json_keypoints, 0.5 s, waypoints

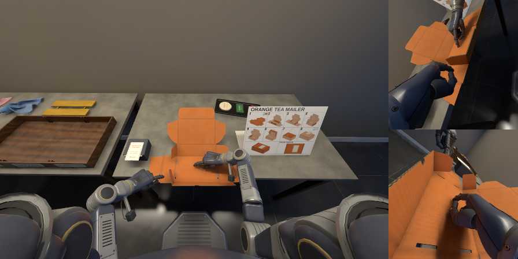R 409 -64 793, 6 25 -97, 23 94 26, 0, tips 33 78 94, 29 109 121, 5 40 64, -9 37 59, -22 37 54. L 292 213 856, 14 0 -99, -70 70 -9, 0, tips 33 -78 94, 29 -110 121, 5 -40 64, -10 -38 59, -22 -38 54. Base. Head 0 52. Camera 106 0 1525, 62 0 -78, 0 -100 0
{"right": {"points": [402.0, -94.5, 909.2, 407.0, -73.6, 790.7, 411.6, -54.8, 795.9], "thumb": [33.1, 77.9, 94.2], "index": [28.9, 109.2, 121.4], "middle": [5.3, 40.5, 64.0], "ring": [-9.5, 37.2, 59.1], "little": [-21.6, 37.3, 54.4]}, "left": {"points": [275.7, 212.8, 974.8, 285.3, 220.4, 855.0, 299.4, 206.3, 856.9], "thumb": [32.6, -77.9, 94.0], "index": [29.0, -110.0, 121.5], "middle": [5.4, -40.1, 64.2], "ring": [-9.8, -37.5, 58.9], "little": [-22.2, -37.8, 54.2]}, "base": [0.0, 0.0, 0.000], "head": [0.000, 0.899]}

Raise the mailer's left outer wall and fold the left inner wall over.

{"right": {"points": [399.9, -90.1, 899.0, 403.7, -75.0, 779.6, 408.4, -56.0, 783.8], "thumb": [33.3, 78.1, 94.5], "index": [27.5, 94.3, 125.4], "middle": [5.3, 39.6, 63.8], "ring": [-9.5, 37.3, 59.0], "little": [-21.4, 37.4, 54.4]}, "left": {"points": [189.3, 268.4, 888.6, 246.3, 267.1, 782.6, 260.8, 257.3, 792.4], "thumb": [32.3, -78.2, 95.0], "index": [29.1, -110.0, 121.5], "middle": [5.3, -40.7, 63.7], "ring": [-9.6, -37.8, 58.2], "little": [-21.9, -37.8, 55.0]}, "base": [-0.1, 0.0, 0.000]}
